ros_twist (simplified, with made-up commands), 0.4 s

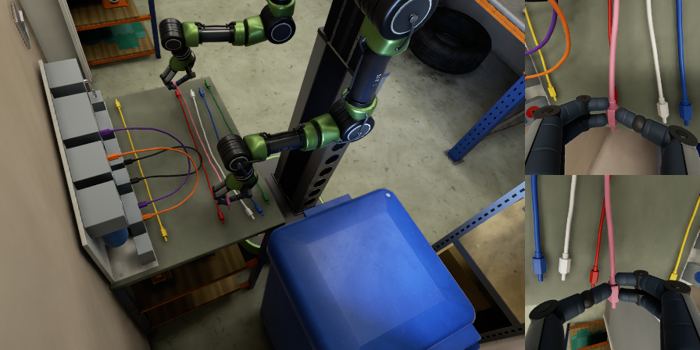R 376 -295 73, 30 1 -95, 93 20 30, 4, tips 0 -9 126, 12 11 131, -12 13 131. L 384 212 72, 34 -1 -94, -91 23 -34, 6, tips 0 12 127, 12 -12 131, -12 -12 131. Base. Camera 640 678 1084, -33 -42 -84, -89 43 14

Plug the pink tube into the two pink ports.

right_twist: {linear: {x: -0.030, y: 0.053, z: 0.124}, angular: {x: -0.01, y: -0.26, z: 0.67}}
right_gripper: {position: 0.000}
right_thumb: {thumb_x: 0.000, thumb_y: 0.000, thumb_z: 0.000}
right_index: {index_x: 0.000, index_y: 0.000, index_z: 0.000}
right_middle: {middle_x: 0.000, middle_y: 0.000, middle_z: 0.000}
left_twist: {linear: {x: -0.032, y: -0.068, z: 0.148}, angular: {x: 0.06, y: -0.33, z: -0.64}}
left_gripper: {position: 0.000}
left_thumb: {thumb_x: 0.000, thumb_y: -0.004, thumb_z: -0.003}
left_index: {index_x: 0.000, index_y: 0.005, index_z: 0.000}
left_middle: {middle_x: 0.000, middle_y: 0.000, middle_z: 0.000}
cmd_vel: {linear: {x: 0.000, y: 0.000}, angular: {z: 0.000}}
